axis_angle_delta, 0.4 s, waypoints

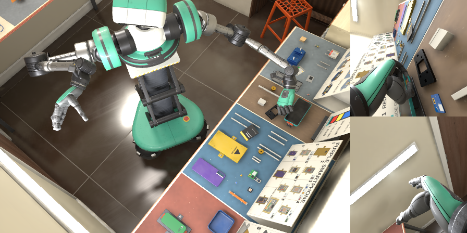R 438 -415 469, 92 -8 -38, -14 -98 -12, 96, tips 15 -12 123, 21 106 124, 4 106 125, -13 107 122, -28 104 102. L 537 541 26, 48 20 -86, -48 87 -6, 4, tips 17 -32 106, 18 -59 108, 6 -43 68, -10 -41 61, -21 -40 55. Base. Camera 1095 -160 1461, -47 10 -88, 35 93 -8

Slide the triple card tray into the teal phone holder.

right position: 0.0 0.0 0.0
left gripper: 0.9; thumb: -0.1 0.4 0.0; index: -0.1 -0.4 0.0; middle: 0.0 0.0 0.1; ring: 0.0 0.0 0.0; little: 0.1 0.0 0.0
base: 0.0 0.0 0.0
